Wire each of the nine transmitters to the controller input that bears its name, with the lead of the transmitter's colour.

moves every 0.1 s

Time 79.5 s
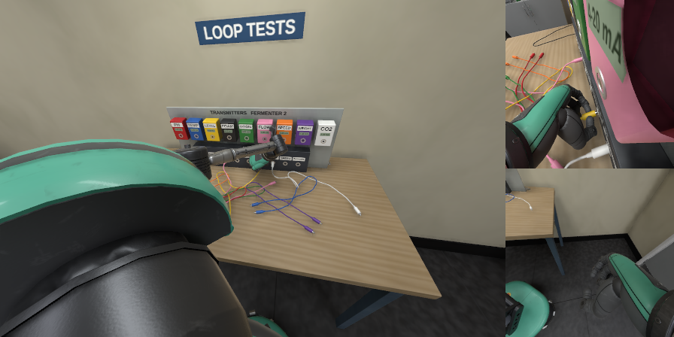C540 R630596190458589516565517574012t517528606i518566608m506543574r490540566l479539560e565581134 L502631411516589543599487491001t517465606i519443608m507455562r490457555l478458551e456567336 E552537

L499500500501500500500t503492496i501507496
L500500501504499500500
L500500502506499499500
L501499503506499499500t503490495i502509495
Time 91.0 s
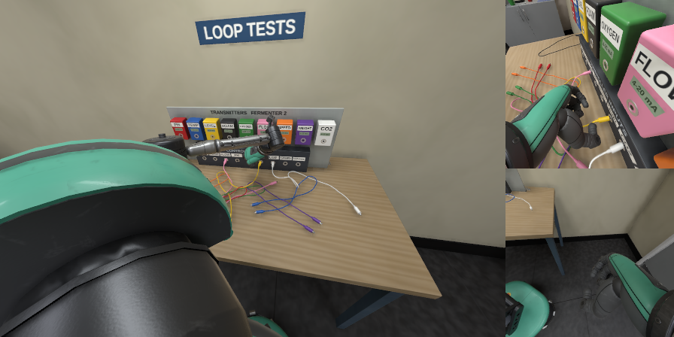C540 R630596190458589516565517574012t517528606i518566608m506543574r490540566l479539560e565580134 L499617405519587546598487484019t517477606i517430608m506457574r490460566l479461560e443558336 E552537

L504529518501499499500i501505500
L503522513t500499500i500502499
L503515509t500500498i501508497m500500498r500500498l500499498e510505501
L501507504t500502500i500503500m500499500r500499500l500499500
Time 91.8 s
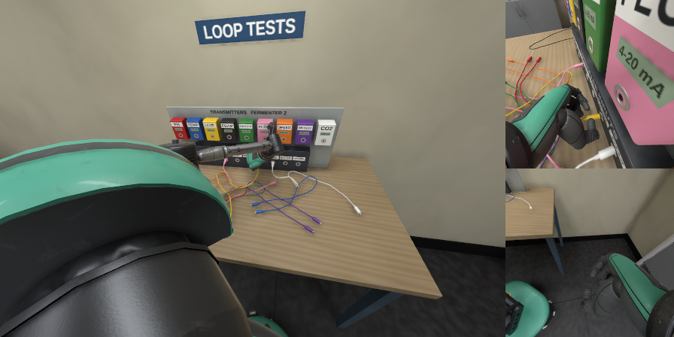C540 R630596190458589516565517574012t517528606i518566608m506543574r490540566l479539560e565580134 L500626410520586547598486485008t518470605i518437607m506457574r490460566l478461559e449563336 E552537

L500503500t500501501i499498501m500500501r500500501
L501506501
L501507501
L501506502
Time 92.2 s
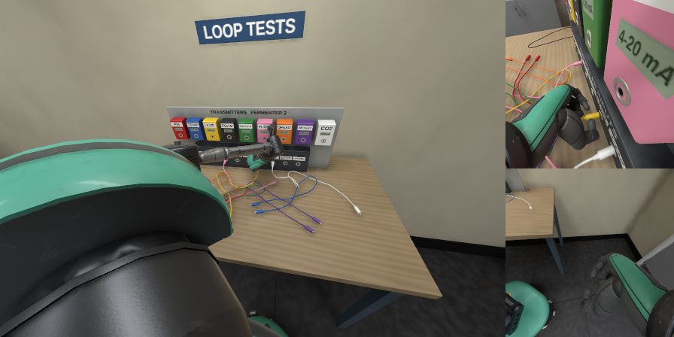C540 R630596190458589516565517574012t517528606i518566608m506543574r490540566l479539560e565580134 L501628410520586547598486485009t518471606i518436608m506457574r490460566l478461559e450564336 E552537

L501506501
L501506501
L501504501
hold
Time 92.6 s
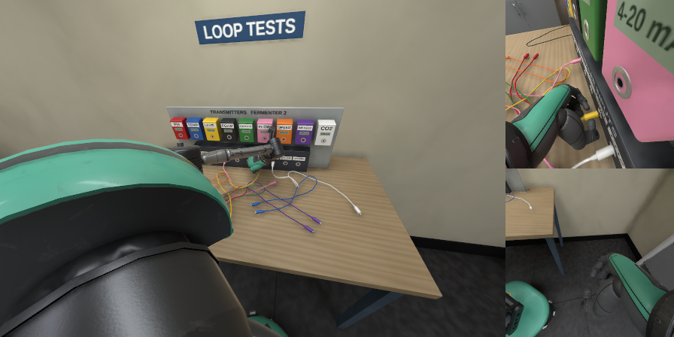C540 R630596190458589516565517574012t517528606i518566608m506543574r490540566l479539560e565580134 L501630411520586547598486485010t518471606i518436608m506457574r490460566l478461559e451565336 E552537

hold
hold
Lt500495500i501505500
hold
Li501505500
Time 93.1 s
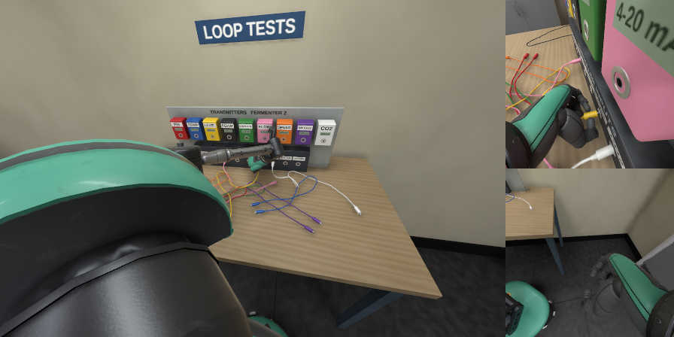C540 R630596190458589516565517574012t517528606i518566608m506543574r490540566l479539560e565580134 L501630411520586547598486485004t517467606i518440608m506457574r490460566l478461559e451565336 E552537

Lt500503500i500505500
Li500505500
Li500505500
Li501505500
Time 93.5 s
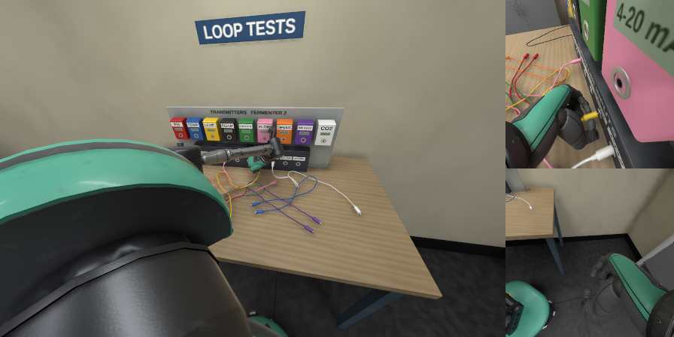C540 R630596190458589516565517574012t517528606i518566608m506543574r490540566l479539560e565580134 L501630411520586547598486485005t517471606i519445608m506457574r490460566l478461559e451565336 E552537

Lt500497499i500503498
Lt501490496i502508494m500500498r500499498l500499498
Lt502484492i503513490m500500497r500500497l501500497
Lt502484492i503515490m500500497r500500497l501499497
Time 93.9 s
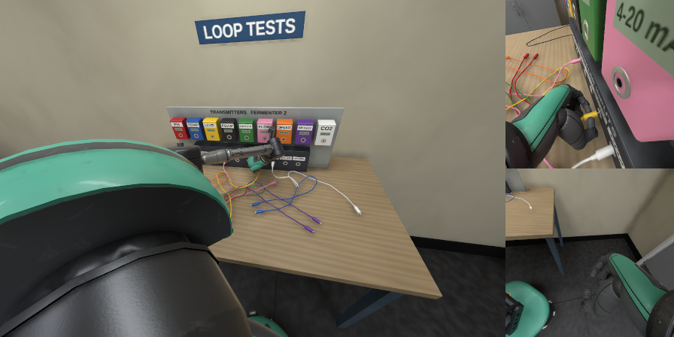C540 R630596190458589516565517574012t517528606i518566608m506543574r490540566l479539560e565580134 L501630411520586547598486485001t518467606i519446608m506457572r490460564l479461557e451565336 E552537

Lt502483491i503517489m500500497r500500497l501499497
Lm500500497r500500497
Lm500500497r500500497l500500498
Lm500500497r500500497l500500498
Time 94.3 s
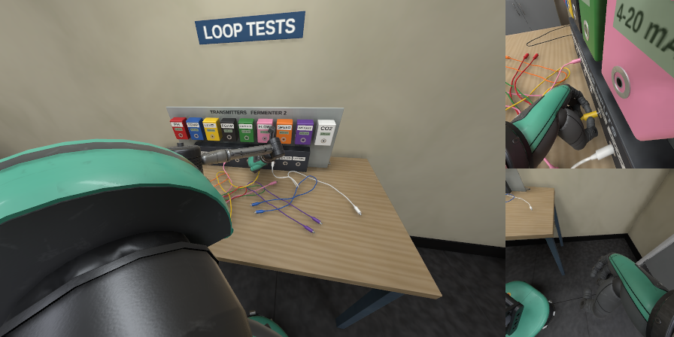C540 R630596190458589516565517574012t517528606i518566608m506543574r490540566l479539560e565580134 L501630411520586547598486485000t517466607i519445608m507457568r490460560l479460554e451565336 E552537

hold
L500499502m500500497r500499497l500499498
L501499504
L502499505501500500500m500500497
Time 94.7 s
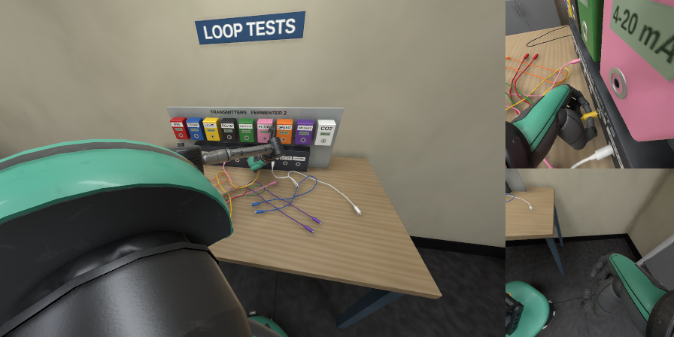C540 R630596190458589516565517574012t517528606i518566608m506543574r490540566l479539560e565580134 L501630411520586547598486485000t517466606i519445608m507456565r490459557l479459552e452565336 E552537

L502499505i504518487m500499498r499499499l500499499
L503499506
L503499506
L503499505i504517488m500499499r500499499
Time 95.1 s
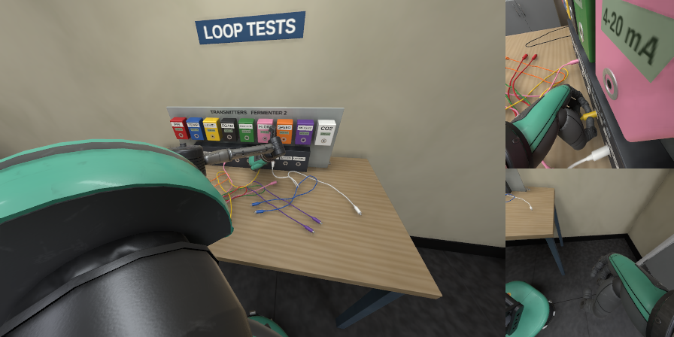C540 R630596190458589516565517574012t517528606i518566608m506543574r490540566l479539560e565580134 L502630413519586548598487485001t517466606i519445608m507456563r490458557l478458551e453566336 E552537

L503499505
hold
L503499505
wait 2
L501500502t503489494i503514491r500499499
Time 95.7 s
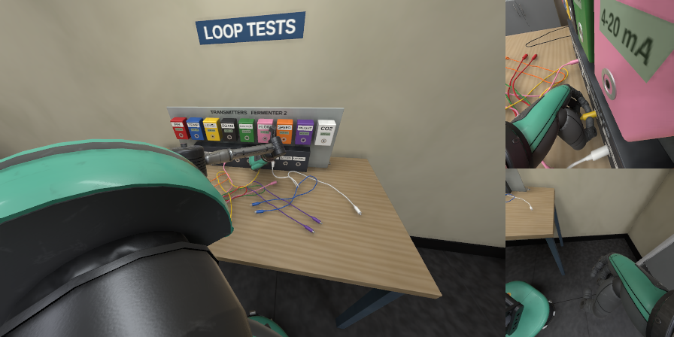C540 R630596190458589516565517574012t517528606i518566608m506543574r490540566l479539560e565580134 L502630413519586548598487485001t516466606i519445609m507455562r490458556l478458551e454566337 E552537

L500500499t503492496i503512493
L499500498t503494496i502510494
L500500497t502495497i502508495
L500500495t501496498i501507496
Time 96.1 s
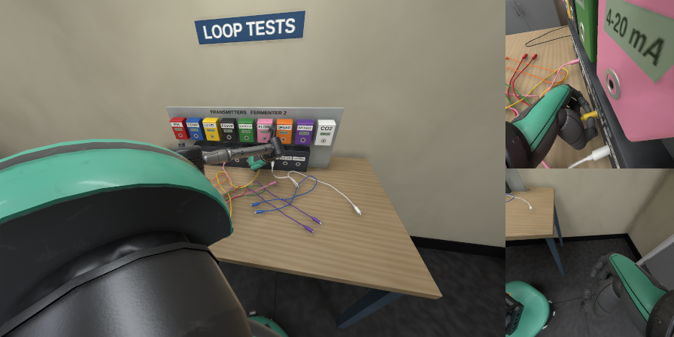C540 R630596190458589516565517574012t517528606i518566608m506543574r490540566l479539560e565580133 L501630412520586548598486484001t518466607i519445609m507455562r490457555l478458551e452565336 E552537

L499500494t500497498
Lt499498498i501506497
hold
Li501505497m500500501r500500501
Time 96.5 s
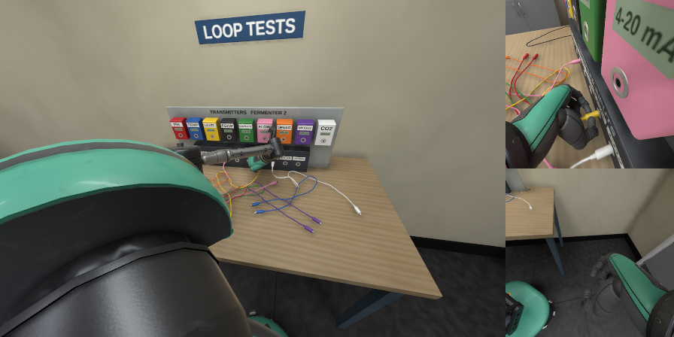C540 R630596190458589516565517574012t517528606i518566608m506543574r490540566l479539560e565580134 L501630411520586548598486485002t519467607i519445609m507455562r490457555l478458551e451565336 E552537

Lt499498498l500500501
R500499500 Lt499499499i501504498
R503496499501502500500t500503499i500498499m500500499r500500499l500500499 Li500501499
R507493498502506500500t500501500i500498500m500500501r499500500l500500499 Lt500501500i500499500m500500499r500500499l500500499
R510495496503511499500t500503499i500498499m500500499r500500499
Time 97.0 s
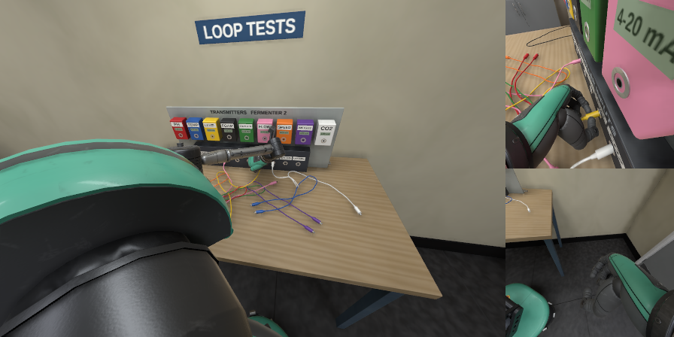C540 R631594190458589519568516572010t518529606i518565607m506543574r490540566l479539559e565580134 L501630411520586548598486485003t519467607i519444609m507455563r490457556l478458552e451565336 E552537

R510500493503515499500t501505498i501495498m500500497r500500497l500500498 Lt500502500i500498500
R507504490504516498500t500500501i500500501m500501500r500500501l500500501 Lt500503501i500497500
R503507487504517498500t500498501m500500502r500500501 L500498499t500506500i499493499m500501502r500500501l501500501
R500511483504517498500m500500502 L498491493t499505500i499492499m500501506r500503503l501502503
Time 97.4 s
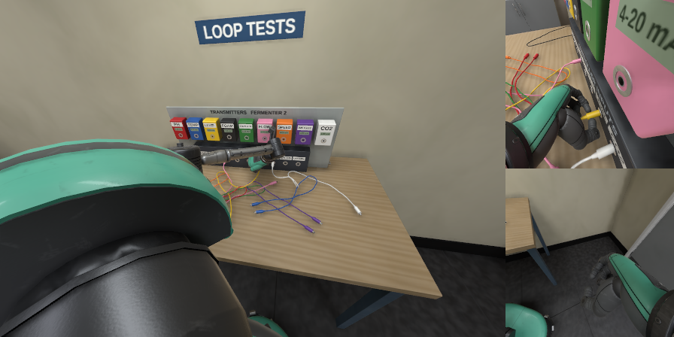C540 R635596187466589532583511555008t518531606i518564608m506544574r490540566l478539559e559585135 L501630410520586548598486484008t519471608i518440608m507455563r490457556l478458551e451565336 E552537

R497513480504517498500t500497500i500502500 L497482487500501500500t499501499i499495499m500500507r500502506l501502506
R493515476504517498500 L496472478499506500500t499498499m500500506r500501504l500501503
R489517473503517497500 L497466472499512500500m500500505r500500503l501502503
R485519471503517497500 L499468471499516500500t499498500m500501504r500500502l501501503
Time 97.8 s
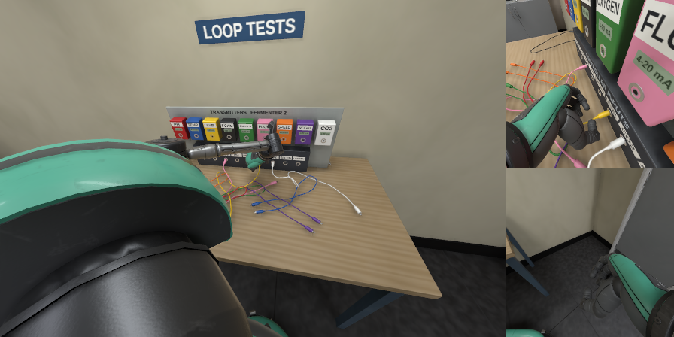C540 R632602177479587544594506533012t518528606i518566608m506543574r490540566l478539560e544592137 L500620402524586545596486476011t518472606i518435607m507456571r490459561l478460556e441558335 E552537

R482521468503517497500 L501473474498517500500m500501503l501501503
R479524466503516497500 L504478477498518500500r500500502
R477524465502514497500 L505482479498519500500r500500502l500500501
R478522469501511498500 L505484480498519500500r500500502l500500501
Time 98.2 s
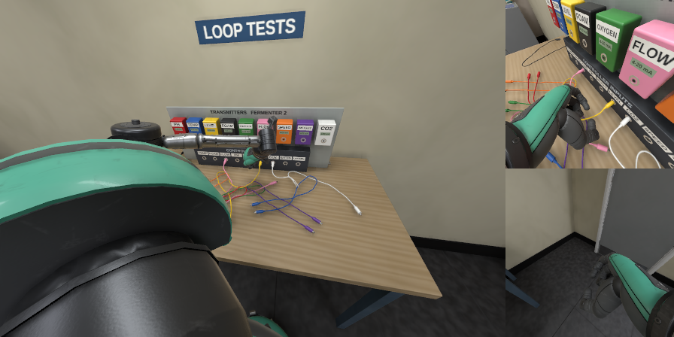C540 R624612164494586551599501511012t518528606i518566608m506543574r490540566l478539560e524596144 L502610391534587536587485453009t517471607i518435607m507457574r490459564l479461559e431546334 E552537

R481518474501507499500 L505484481498518500500r500500502
R485513480 L507486482498518500500
R489509486500501500500 L508487482498518501500
R495505493 L507488483498518501500
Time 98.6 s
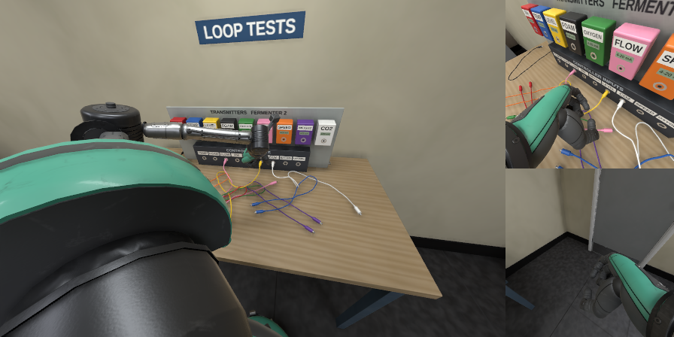C540 R618618155498586552600499504012t518528606i518566608m506543574r490540566l478539560e516596147 L505604383541588524572484432009t517470607i518435607m507457574r490460566l479461559e425536331 E552537

R498502498 L507488484498518501500
L508488484498519500500
L508489484499518500500
L507490486499516501500
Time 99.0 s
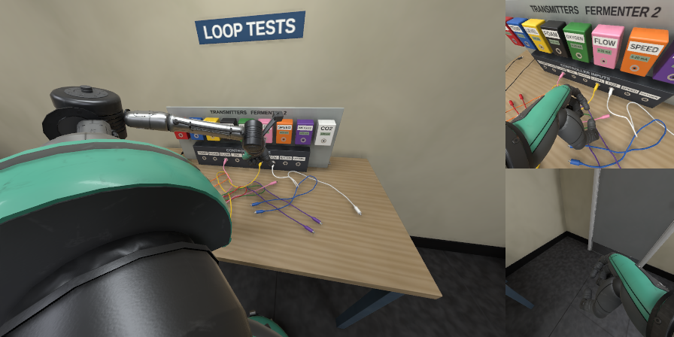C540 R617618154498586551600500504012t518528606i518566608m506543574r490540566l478539560e515596147 L508600375545589510552483416009t517470607i518435607m507457574r490460566l479461559e421527328 E552537

L507492487499513501500
L506493488499509500500
L505494490499505500500
L503496494
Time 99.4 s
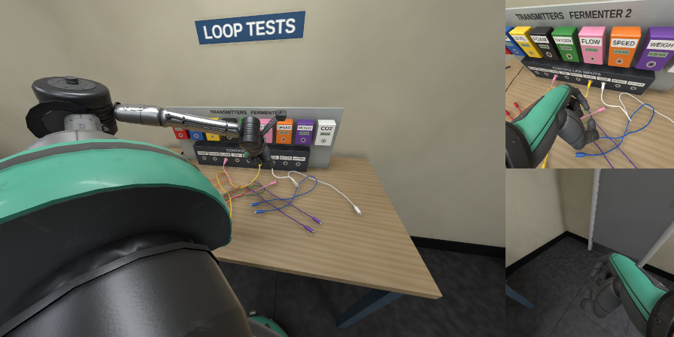C540 R617618154498586551600500504012t518528606i518566608m506543574r490540566l478539560e515596147 L511597370545589503540483410009t517470607i518435607m507457574r490460566l479461559e420524326 E552537

hold
hold
L500500500
hold
B499502506
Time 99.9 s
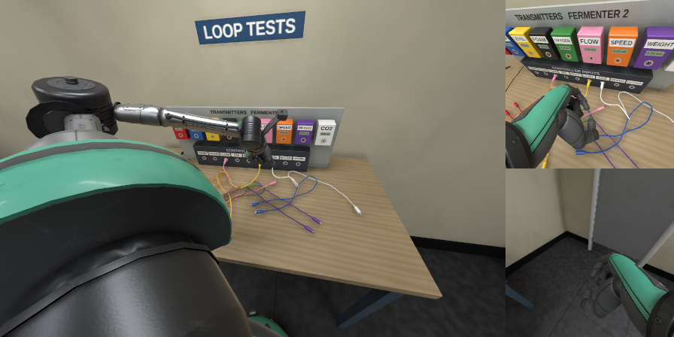C540 R617618154498586551600500504012t518528606i518566608m506543574r490540566l478539560e515596147 L511596369545589502540482410009t517470607i518435607m507457574r490460566l479461559e420524326 E552537

B497507517
B495512531
B493516543
B492520553
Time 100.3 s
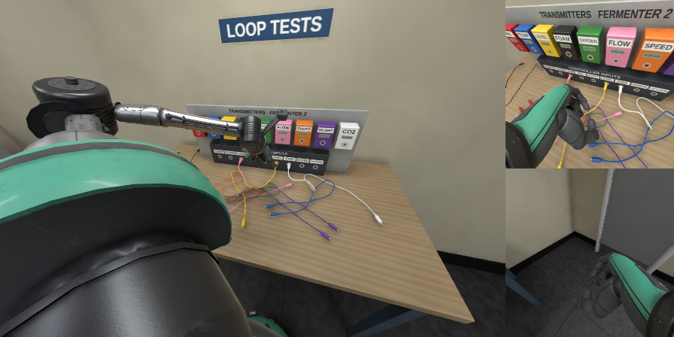C540 R617618154498586551600500504012t518528606i518566608m506543574r490540566l478539560e514596146 L511596369545589502540482410009t517470607i518435607m507457574r490460566l479461559e423524327 E552537

B490524562
B488526570
B487528575
B487529578
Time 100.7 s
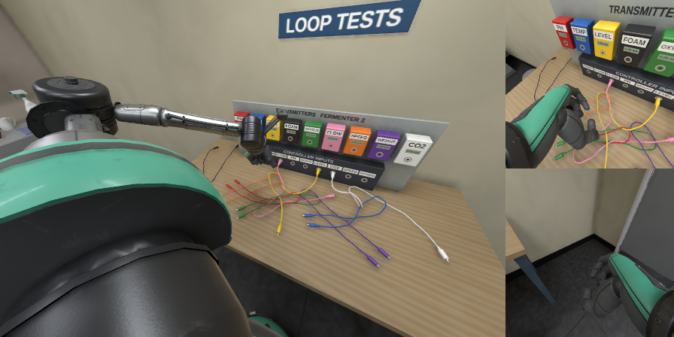C540 R617618154498586551600500504012t518528606i518566608m506543574r490540566l478539560e514596146 L511596369545589502540482410009t517470607i518435607m507457574r490460566l479461559e424524327 E552537

B486530580
B486529580
B487528576
B488526570
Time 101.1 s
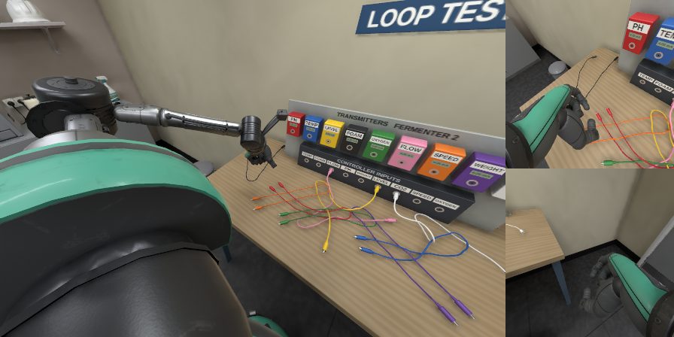C540 R617618154498586551600500504012t518528606i518566608m506543574r490540566l478539560e515596146 L511596369545589502540482410009t517470607i518435607m507457574r490460566l479461559e424524327 E552537

B489524563
B491521554
B494517544
B495512532
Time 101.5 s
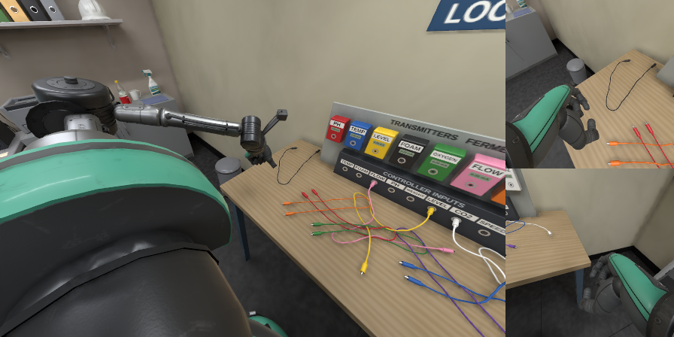C540 R617618154498586551600500504012t518528606i518566608m506543574r490540566l478539560e516596147 L511596369545589502540482410009t517470607i518435607m507457574r490460566l479461559e421524326 E552537

B497507519
B499503508
B501503509
B503507519
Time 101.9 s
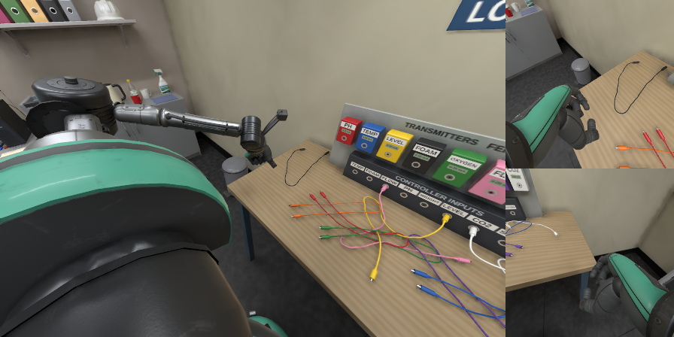C540 R617618154498586552600500504012t518528606i518566608m506543574r490540566l478539560e514596148 L511596370545589502540483410009t517470607i518435607m507457574r490460566l479461559e421524327 E552537

B505513532
B506518544
B507522554
B508526563
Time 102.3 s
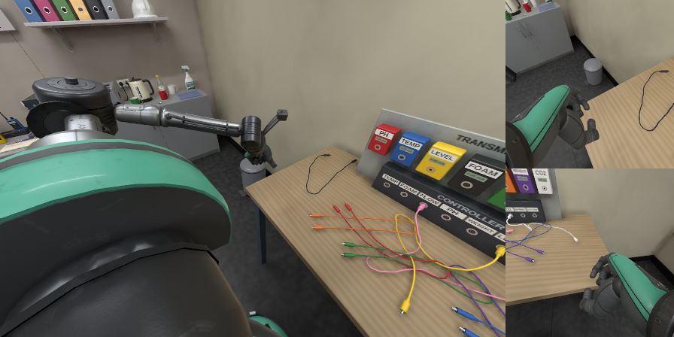C540 R617618154498586551600500504012t518528606i518566608m506543574r490540566l478539560e514596145 L511596369545589502540482410009t517470607i518435607m507457574r490460566l479461559e423524326 E552537

B508529570
B508530576
B509531579
B509532580
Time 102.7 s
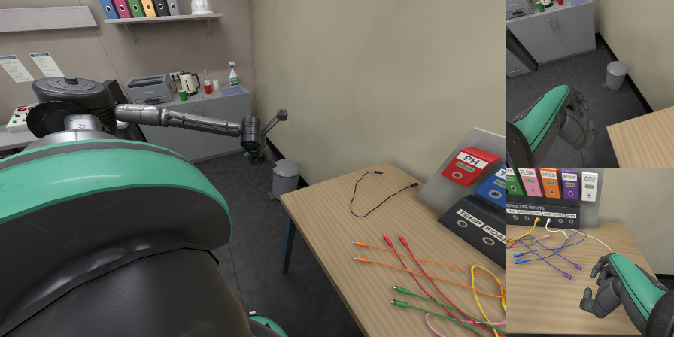C540 R617618154498586551600500504012t518528606i518566608m506543574r490540566l478539560e513596145 L511596369545589502540482410009t517470607i518435607m507457574r490460566l479461559e424524326 E552537

B509532579
B509531576
B509528570
B508525563
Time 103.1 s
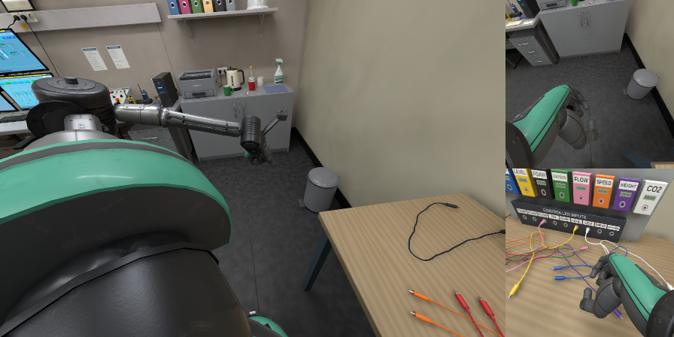C540 R617618154498586551600500504012t518528606i518566608m506543574r490540566l478539560e515596147 L511596369545589502540482410009t517470607i518435607m507457574r490460566l479461559e420524326 E552537

B506522554
B505518544
B504513533
B503507521
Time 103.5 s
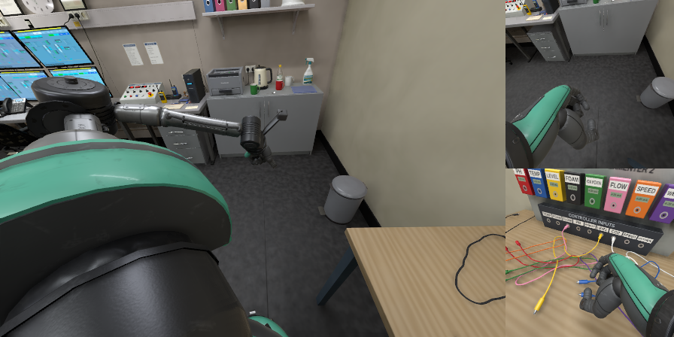C540 R617618154498586551600500504012t518528606i518566608m506543574r490540566l478539560e515596146 L511596369545589502540482410009t517470607i518435607m507457574r490460566l479461559e422524326 E552537

hold
hold
hold
hold
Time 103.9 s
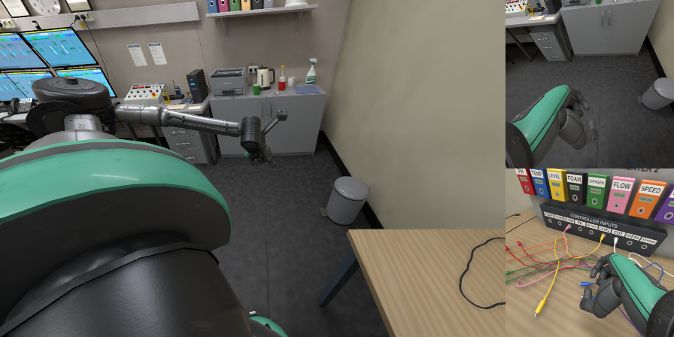C540 R617618154498586551600500504012t518528606i518566608m506543574r490540566l478539560e515596148 L511596370545589502540482410009t517470607i518435607m507457574r490460566l479461559e420524326 E552537

hold
R500499501
hold
hold
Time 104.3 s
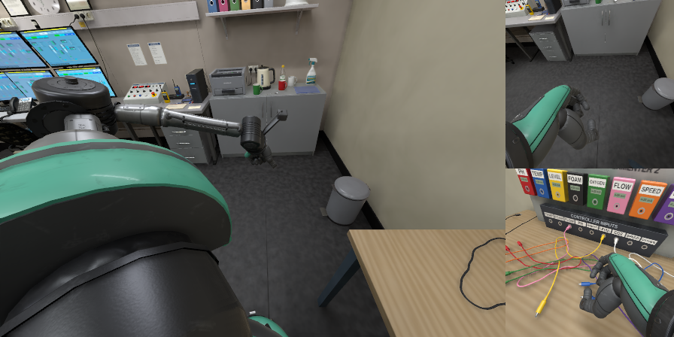C540 R617618154498586551600500504012t518528606i518566608m506543574r490540566l478539560e515596147 L511596369545589502540482410009t517470607i518435607m507457574r490460566l479461559e420524326 E552537

hold
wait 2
E493500
E476500
E449500
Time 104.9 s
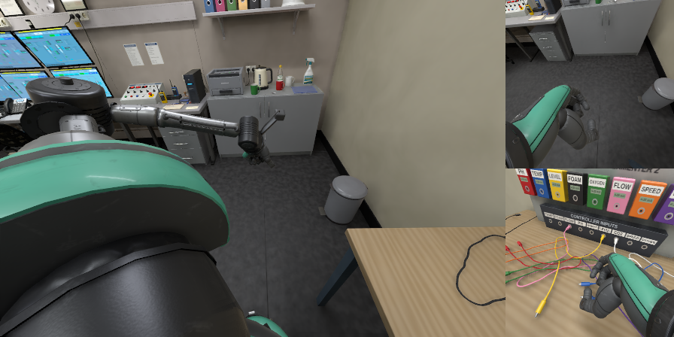C540 R619618157497586551600500507012t518528606i518566608m506543574r490540566l478539560e517596148 L507596370545589503542482411009t517470607i518435607m507457574r490460566l479461559e418524324 E550537

E418500
E389500
E365500
E346500
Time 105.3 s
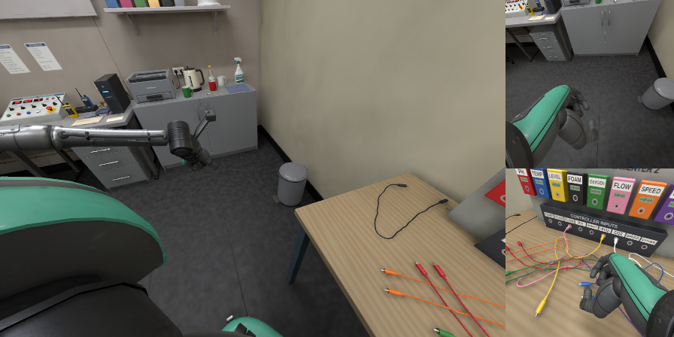C541 R637618209477586546589500545012t518528606i518566608m506543574r490540566l478539560e547596160 L451596361540589521574482435009t517470607i518435607m507457574r490460566l479461559e386523283 E527537

E333500
E328500
E331500
E341500
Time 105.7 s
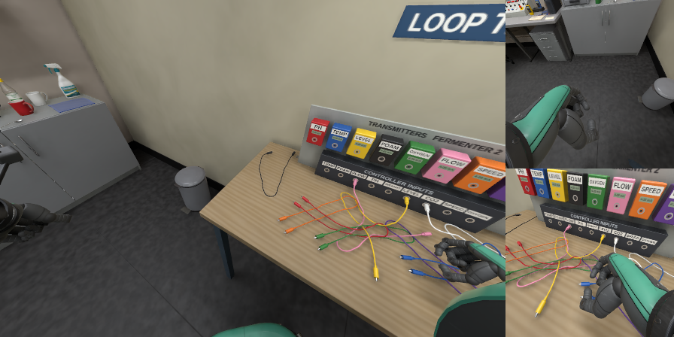C541 R616617302453586520538500592012t518528606i518566608m506543574r490540566l478539560e580595207 L376596296517589542598482498009t517470607i518435607m507457574r490460566l479461559e378523195 E486537

E357500
E380500
E408500
E441500
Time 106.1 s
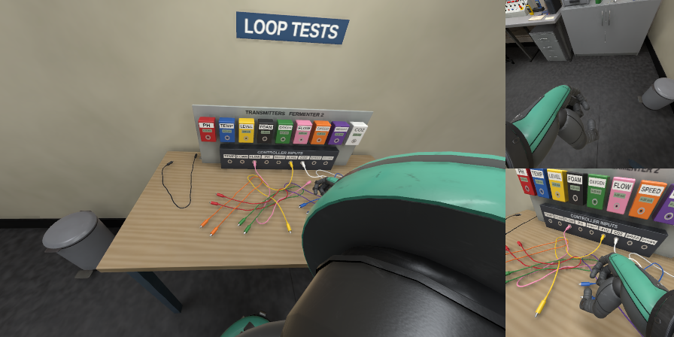C540 R566618348449586494489500599012t518528606i518566608m506543574r490540566l478539560e580596247 L359596227494589545587482546009t517470607i518435607m507457574r490460566l479461559e409524139 E457537

hold
hold
hold
hold
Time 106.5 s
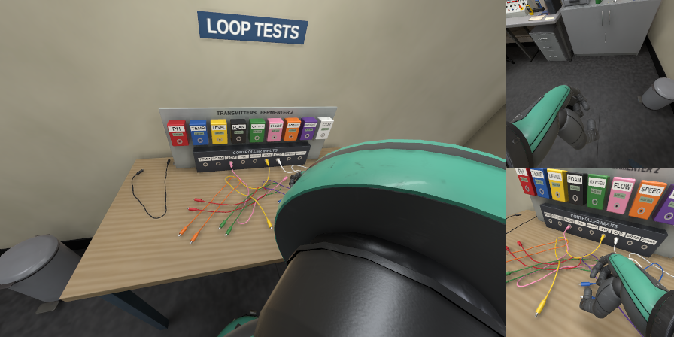C540 R547618357450586487474500597012t518528606i518566608m506543574r490540566l478539560e576596259 L360596205488589543579482559009t517470607i518435607m507457574r490460566l479461559e423524126 E449537

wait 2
R501501500
R504506498
R506512497500501500500
R504523498
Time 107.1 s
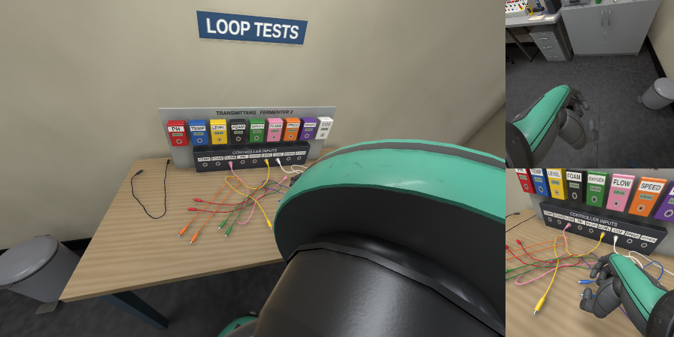C540 R548621356450586487474500597012t518528606i518566608m506543574r490540566l478539560e575596258 L360596205488589543579482559009t517470607i518435607m507457574r490460566l479461559e423524126 E448537

R501531501
R499529502
R500521502
R500511501
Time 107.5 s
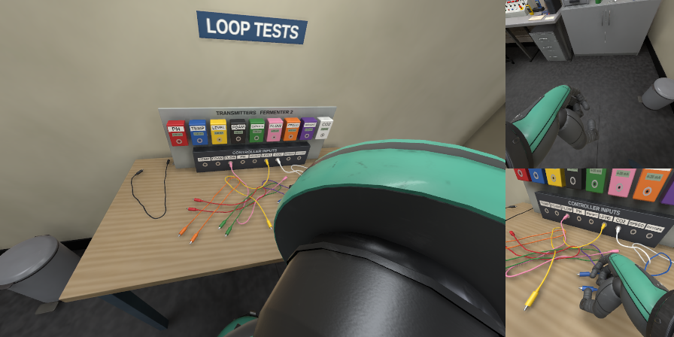C540 R548632356450586487474500597012t518528606i518566608m506543574r490540566l478539560e573598257 L360596205488589543579482559009t517470607i518435607m507457574r490460566l479461559e423524126 E448537

R500504500
hold
hold
R499503501500499500500
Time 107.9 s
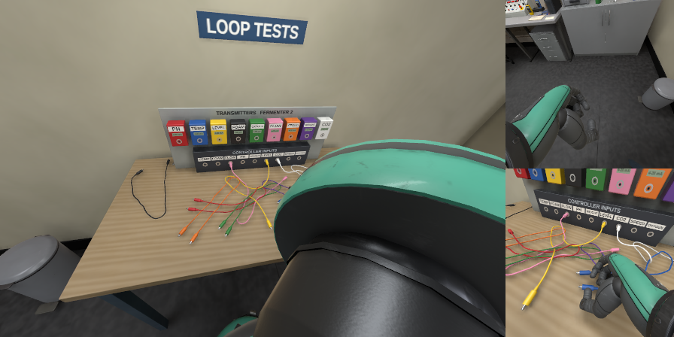C540 R548633356450586487474500597012t518528606i518566608m506543574r490540566l478539560e572598257 L360596205488589543579482559009t517470607i518435607m507457574r490460566l479461559e423524126 E448537

R498506501499497500500t500502500i500497499l501500499
R498510501t500501500i500499500l501500500
R498513501499498499500t500502499i500498499l500500499
R499514500t499500500i500500501l500499500
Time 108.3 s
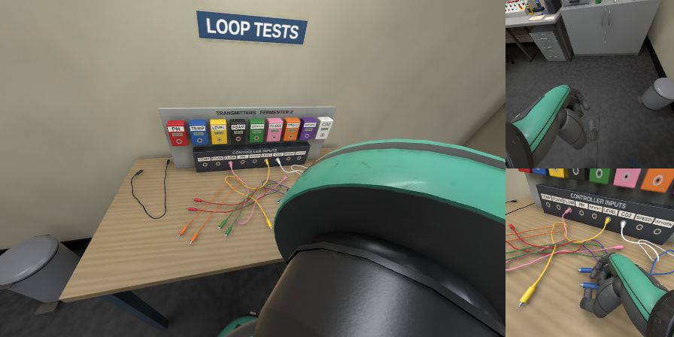C540 R547638357451586484471501596009t518530606i518564607m506543574r490540566l479539559e572598259 L360596205488589543579482559009t517470607i518435607m507457574r490460566l479461559e423524126 E448537

R500512500l500499500
R500509500t500500501l501500500
R500506500
R500503500l500501500
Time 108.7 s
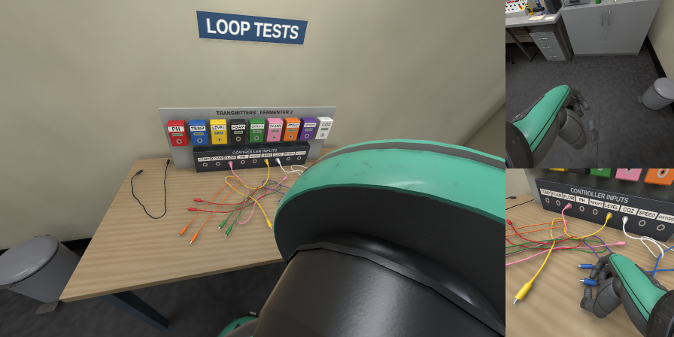C540 R547641357452586484471501596009t518530607i518564608m506543574r490540566l479539559e572599259 L360596205488589543579482559009t517470607i518435607m507457574r490460566l479461559e423524126 E448537

Ri500500499
hold
hold
R500502500
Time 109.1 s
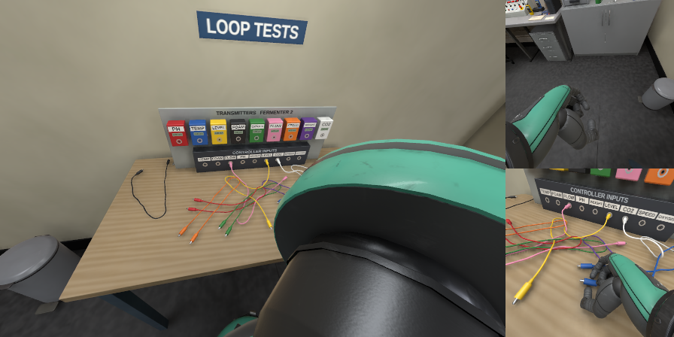C540 R547641357452586484471501596009t518530607i518564607m506543574r490540566l479539559e572599259 L360596205488589543579482559009t517470607i518435607m507457574r490460566l479461559e423524126 E448537

R500503500
R500502500500500501500l500500501
hold
hold
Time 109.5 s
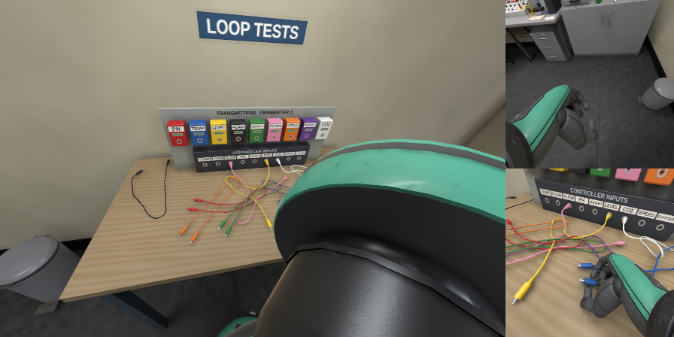C540 R547641357451586485471501596009t518530606i518564607m506543574r490540566l479539560e571599259 L360596205488589543579482559009t517470607i518435607m507457574r490460566l479461559e423524127 E448537

Rt499502500i500498500
Rt499505500i500496500
Ri500496500
Rt500503500i501495500
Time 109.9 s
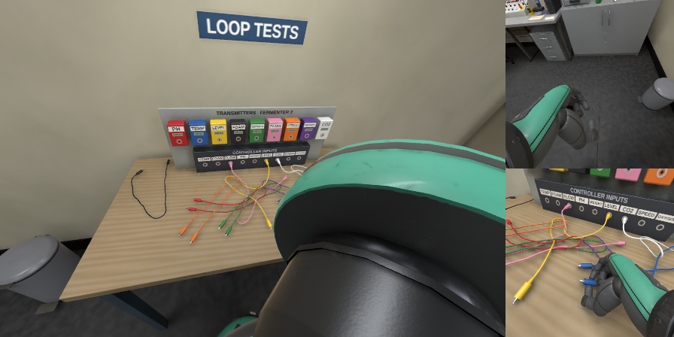C540 R547641357451586485471501596004t518534606i518561608m506543574r490540566l479539560e571599259 L360596205488589543579482559009t517470607i518435607m507457574r490460566l479461559e423524127 E448537

Rt500502500i501495500
Rt500500501i500501500
Rt500504498i501494497m500500499r500500499l500500499
Rt501511494i502487493m500500497r500500497l500500497
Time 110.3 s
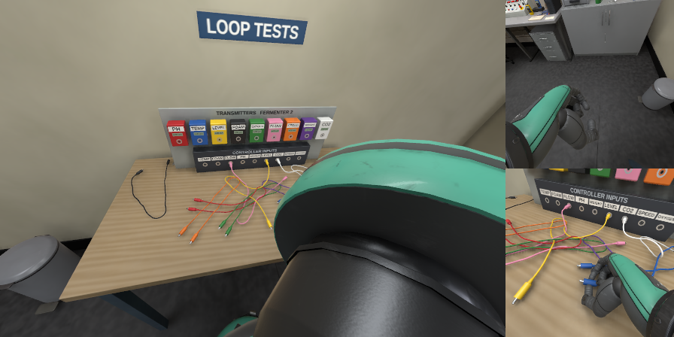C540 R547641357451586485471501596001t518535606i519559607m506543573r490540565l479539559e571599259 L360596205488589543579482559009t517470607i518435607m507457574r490460566l479461559e423524126 E448537

Rt502516490i503483490
Rt502516491m500500497r500500497l501500497
Ri503485491m500500497r500500497
Rm500500497l501501498
